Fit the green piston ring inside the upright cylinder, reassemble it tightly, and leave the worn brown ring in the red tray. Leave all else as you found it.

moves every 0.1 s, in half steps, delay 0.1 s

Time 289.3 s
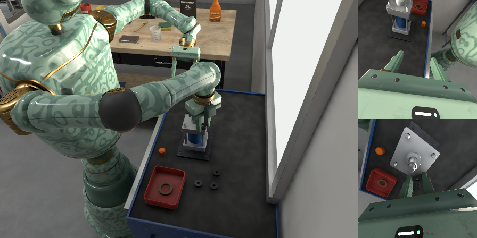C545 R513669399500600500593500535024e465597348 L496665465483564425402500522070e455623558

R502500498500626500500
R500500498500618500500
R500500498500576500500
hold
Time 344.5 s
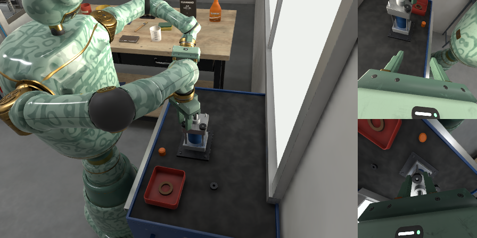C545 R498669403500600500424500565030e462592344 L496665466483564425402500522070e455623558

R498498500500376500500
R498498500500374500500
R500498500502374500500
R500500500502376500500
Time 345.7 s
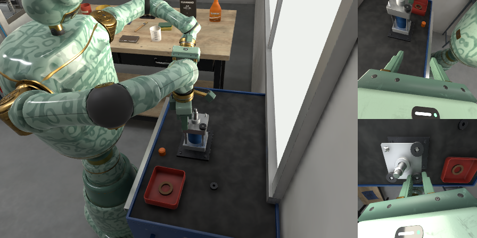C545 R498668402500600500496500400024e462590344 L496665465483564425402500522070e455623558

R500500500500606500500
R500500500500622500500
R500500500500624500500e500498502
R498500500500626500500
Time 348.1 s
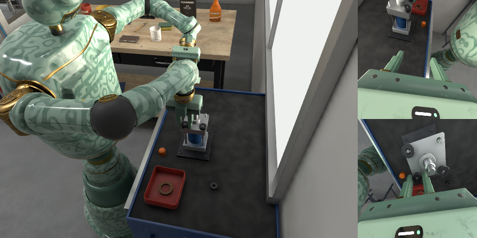C545 R498669402500600500596500471024e462596342 L496665465483564425402500522070e455623558

hold
hold
R498500502500484500510
R498500502500462500506
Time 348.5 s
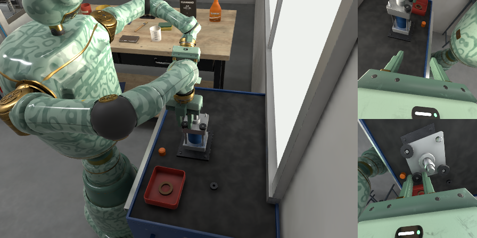C545 R498669402500600500596500473034e462596342 L496665465483564425402500522070e455623558

R498500502500430500500
R500498500500402500500
R500498500500388500500
R500498500500384500500
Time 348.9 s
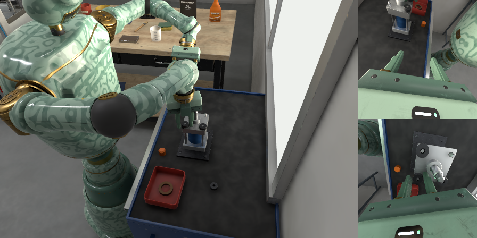C545 R498669403500600500594500535030e462595342 L496665465483564425402500522070e455623558

R498500500500382502500
R498500500500384502500
R500500500502384500500
R500498500502384500500
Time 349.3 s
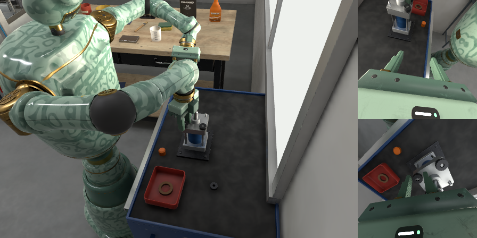C545 R498669403500600500537500593030e462594343 L496665465483564425402500522070e455623558

R498498500502384500500
R498498500500386500500
R500500500500384500500
R500500500500382500500
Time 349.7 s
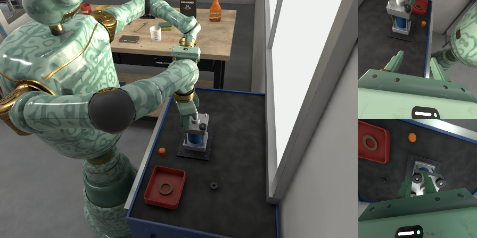C545 R498669403500600500456500590030e462593344 L496665465483564425402500522070e455623558

R500500500502384500500
R498498500502384500500
R498498498502386500500
R500498498500386500500
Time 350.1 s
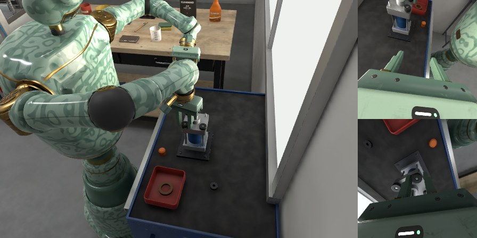C545 R498669403500600500404500527030e462592344 L496665465483564425402500522070e455623558

R500500500500384500500
R500500500500384500500
R498500500502384500500
R498500500502384500500
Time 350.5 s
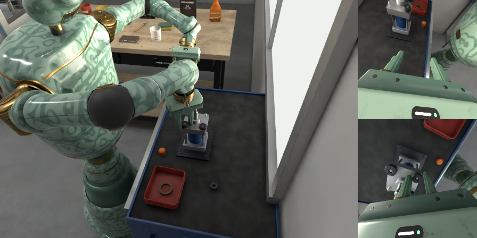C545 R498669403500600500415500447030e462591344 L496665465483564425402500522070e455623558

R498500500500384500500
R500498500500394500484
R500498500500446500500
R500498500500508500500
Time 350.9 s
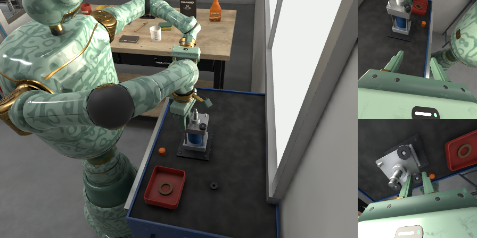C545 R498669403500600500466500406024e462591344 L496665466483564425402500522070e455623558

R500498500500564500500
R500498500500598500500
R500498498498612500500
R498498498498614500500e500498502
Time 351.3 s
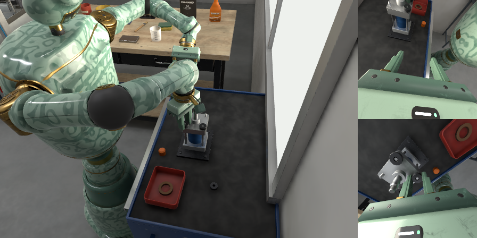C545 R498669403500600500419500442024e462591344 L496665465483564425402500522070e455623558

R498498498498616500500
R498498498498616500500
R498498498498616500500
R498498498500616500500
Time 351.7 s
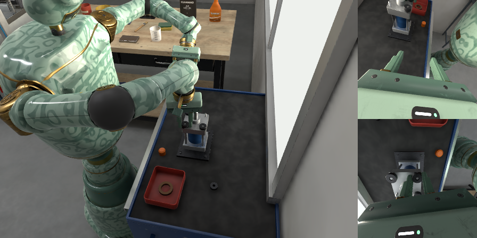C545 R498669403500600500402500521024e462592344 L496665466483564425402500522070e455624558

R498498498500616500500
R496498498500616500500
R496498498500616500500
R496498498498616502500e500500500
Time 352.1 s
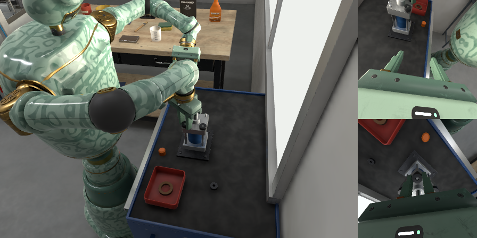C545 R498669403501600500449500586024e462593343 L496665466483564425402500522070e455624558

R496498498498618502500
R496498498500616500500
R496498500500616500500
R496498500498616500500
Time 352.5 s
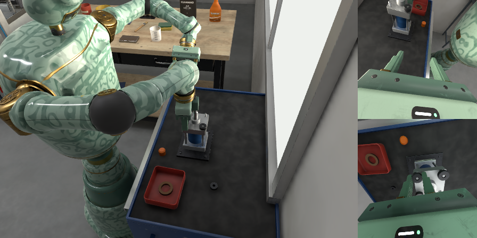C545 R499669402501600500531500595024e462594343 L496665466483564425402500522070e455623558

R496498500498616502500
R496496500500612502500
R496496500500592502500
R496496500500572500500
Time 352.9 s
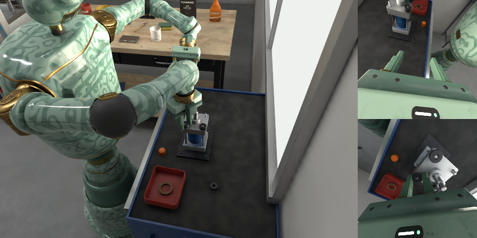C545 R498669402500600500588500547024e462596342 L496665465483564425402500522070e455623558

R496496500500562500500e502496506
R496496502500558502500
R498496502500558502500
R498496502500558500500
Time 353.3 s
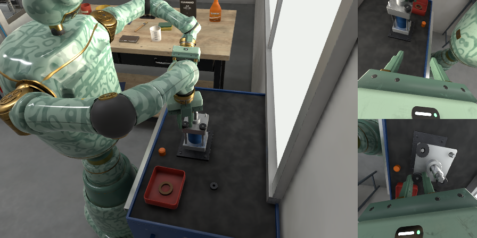C545 R498669402500600500600500507024e462596342 L496665465483564425402500522070e455623558

R498496500500560500500
R498496500500556500500
R498496500500538500500
hold
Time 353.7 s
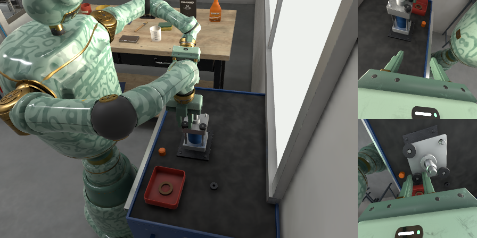C545 R498669402500600500596500472025e463596342 L496665465483564425402500522070e455623558

hold
hold
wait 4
R496494500500530500500
R496494500500558500500
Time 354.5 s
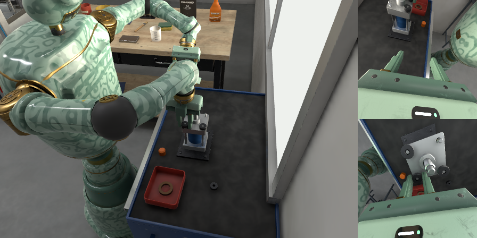C545 R498669402500600500595500470024e463597342 L496665465483564425402500522070e455623558

R496496500500560500500
R498496500500546502500
R498496500500536502500
R496496504500530500500e509572486 Le500502500
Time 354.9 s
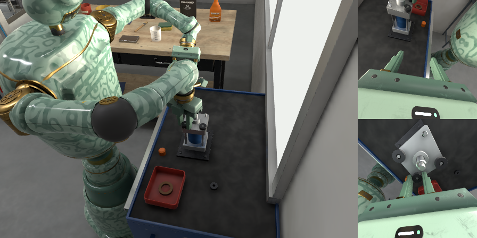C545 R498669402500600500578500437025e463598341 L496665465483564425402500522070e455623558

R498496502500526500500e509604478
R498496500502516500500
hold
hold
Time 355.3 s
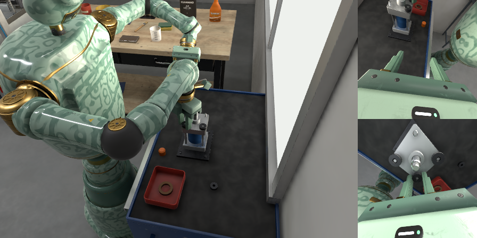C545 R498669402500600500568500427024e464611339 L496665465483564425402500522070e455624558

R498498500500502500510
R498498500500502500506
hold
hold
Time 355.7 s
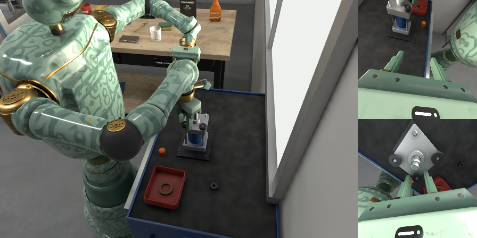C545 R498668402500600500568500426030e464611339 L496665465483564425402500522070e455624558

hold
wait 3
R500500500
R500502500
hold
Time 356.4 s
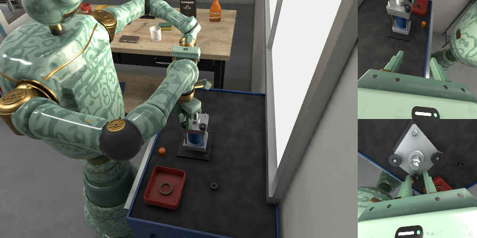C545 R498669402500600500567500426030e464611339 L496665465483564425402500522070e455624558

hold
R500496500500498500500
R500480500500492500500
R500464496500482500500
R509458480500456500500
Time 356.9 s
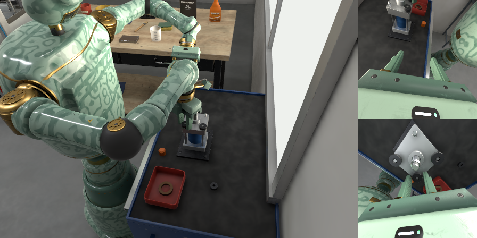C545 R498666402500600500570500429030e464608339 L496665465483564425402500522070e455624558

R520466459500424500500
R531496440500400500500
R538526428500388500510
R540546426500382500500
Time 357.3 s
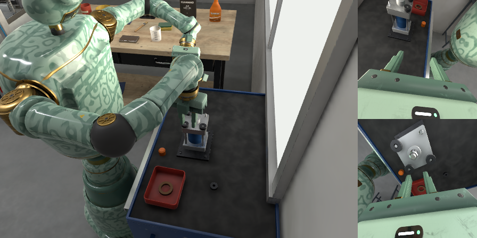C545 R503663393500600500598500478030e460604334 L496665465483564425402500522070e455624558

R540552428500380500500
R536556430500380500500
R536558430500380500500
R536560432500380498500
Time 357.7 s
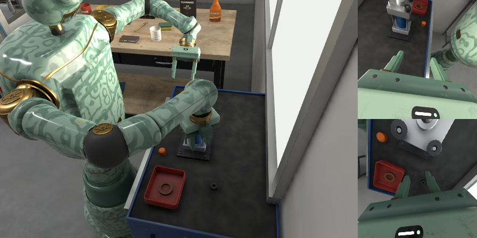C545 R511674378500600500580500560040e458607329 L496665465483564425402500522070e455624558

R536560434502382498500
R533560440500388498500
R529558447500398498500
R520544463500422498500
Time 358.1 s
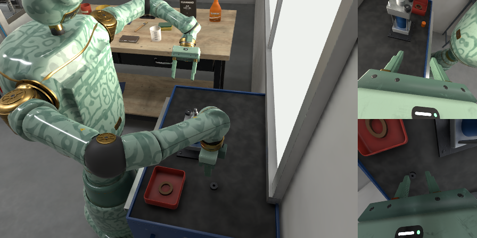C545 R518687364500600500511500599040e459613329 L496665465483564425402500522070e455624558

R511532479500446500500
R502516492500472500500
hold
hold
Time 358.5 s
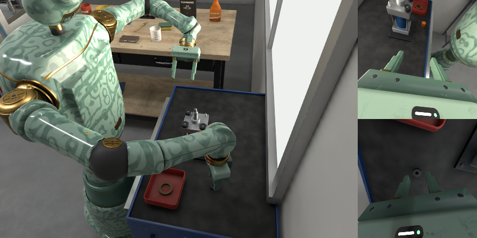C545 R520693360499600500478500598040e459616329 L496665465483564425402500522070e455624558

R500498500
R500502500
R500516498
R500532498
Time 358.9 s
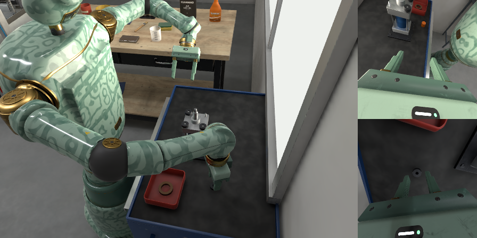C545 R521693360500600500478500598040e459616329 L496665465483564425402500522070e455624558

R500536498
R500530500
R500516500
R498506500
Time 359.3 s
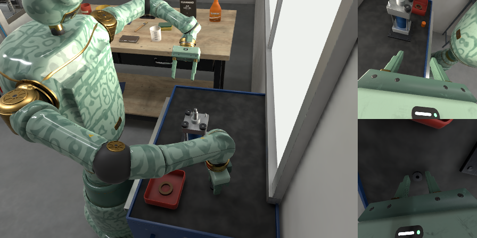C545 R521700360499600500478500598040e460620330 L496665465483564425402500522070e455624558

hold
hold
hold
R500498500500500498474
hold
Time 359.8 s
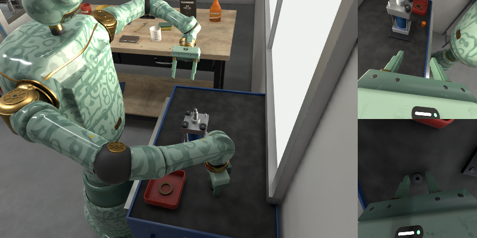C545 R521700360500600500478500598038e459620330 L496665465483564425402500522070e455624558

hold
hold
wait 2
R498482500500486500500
R498460502500466500500
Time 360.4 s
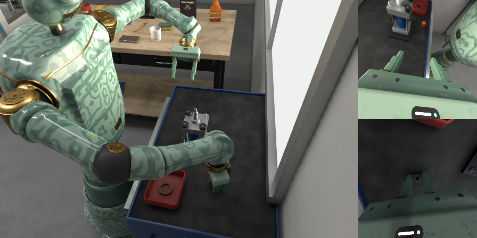C545 R521699360500600500475500597024e459620330 L496665465483564425402500522070e455624558

R499430510500436500500
R497412522500410502500
R496402540500392502500
R495404558500384500500
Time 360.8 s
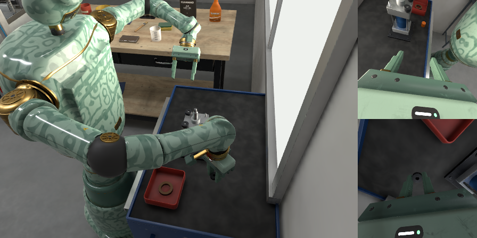C545 R520683364500600500425500566024e459609330 L496665465483564425402500522070e455624558

R494416576500382500500
R491428590500380500500
R491442598500382502500
R493452604502382500500
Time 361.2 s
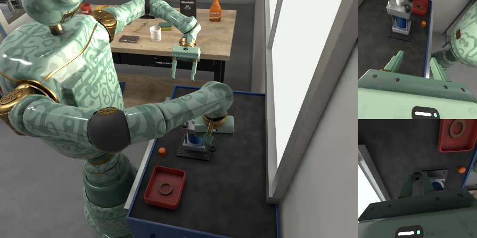C545 R519667382500600499401500487024e462598340 L496665465483564425402500522070e455624558

R492462610502380500500
R490470610502382500500
R490480606500388500500
R491490596500398500500
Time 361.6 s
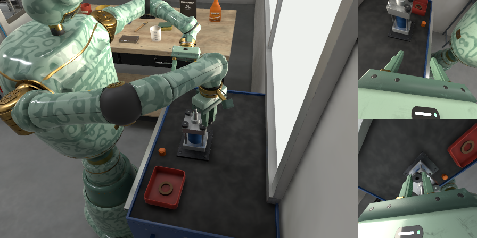C545 R517661405500600500444500417024e466595355 L496665465483564425402500522070e455624558

R495508566500422500500
R496518536502448500500
R497516512502474500500
hold
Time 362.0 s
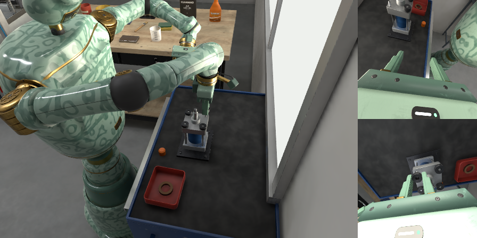C545 R517663414500600500482500402024e468596362 L496665465483564425403500522070e455624558

hold
hold
R498502502
R498504502
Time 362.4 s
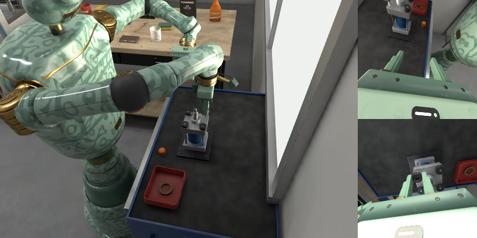C545 R517663414500600500482500402024e468596362 L496665465483564425402500522070e455624558

R498510500
R498516500
R498520500
R498518500
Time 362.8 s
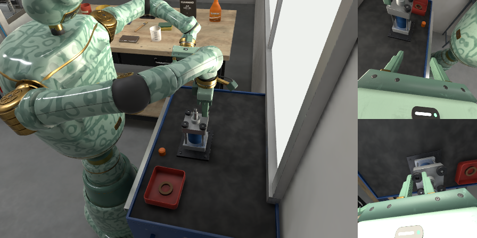C545 R516666414500600500482500402024e468598362 L496665465483564425402500522070e455624558

R500512500
hold
hold
hold
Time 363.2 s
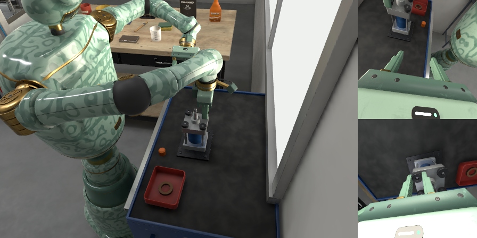C545 R516668414500600500482500402024e469599362 L496665465483564425402500522070e455624558

R500500502500514500500
R500500502500536500500
R500502502500572500500
R500502502500606500500
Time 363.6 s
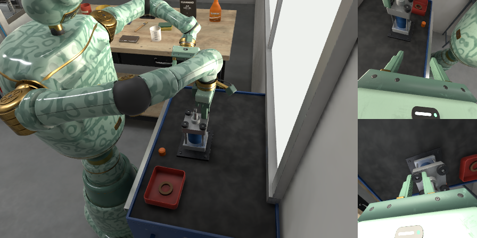C545 R516668414500600500457500410024e469599362 L496665465483564425402500522070e455624558

R500502500500622500500
R500502500500626500500
R498502500498626500500
R498502500498626500500
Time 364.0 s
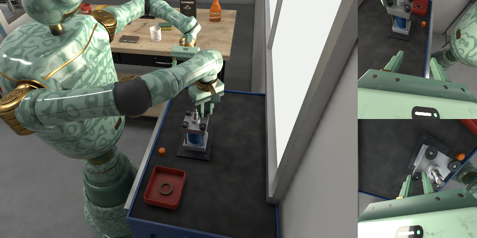C545 R517668414500600500403500476024e469600362 L496665466483564425402500522070e455624558

R498502500498624500500
R498502500500624500500
R498502500500626500500
R496500500498628500500
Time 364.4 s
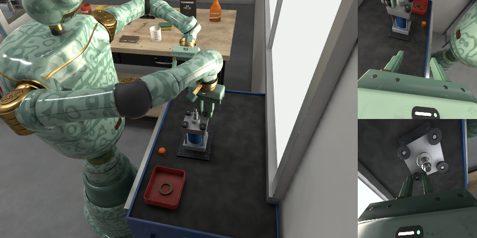C545 R517668414500600500420500561024e469601361 L496665465483564425402500522070e455624558

R496500500500628500500e504512496
R496500500500626500500
R496500500500626502500
R496500500500626502500
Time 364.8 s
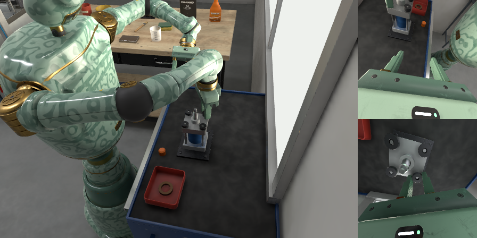C545 R517668414500600500498500600024e469603360 L496665465483564425402500522070e455624559

R496500500500626500500
R496500502500626500500
R496500502500626502500
R496500502500626502500
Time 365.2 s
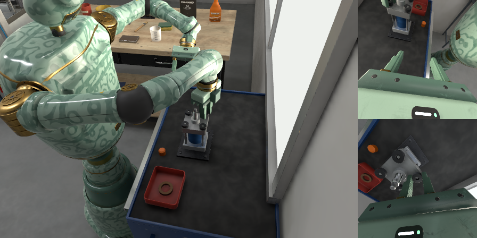C545 R517668414501600500577499564024e469604360 L496665465483564425402500522070e455624558

R496500502500626502500
R498500502500626502500
R498500502500626502500e502520498
R498500502500618500500
